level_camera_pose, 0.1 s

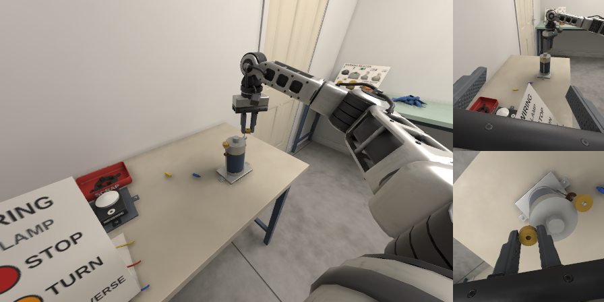R 78 263 499, 0 100 -1, -97 -1 -22, 23. L -417 32 15, 54 18 82, 77 29 -57, 110. Base. Head -29 36. Camera 475, 0 59 81, 100 0 0
R520566375500600499403499478023 L396508254554518582577529443110 B500500500 E500500

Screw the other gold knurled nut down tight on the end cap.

R519568382500600500409500459000
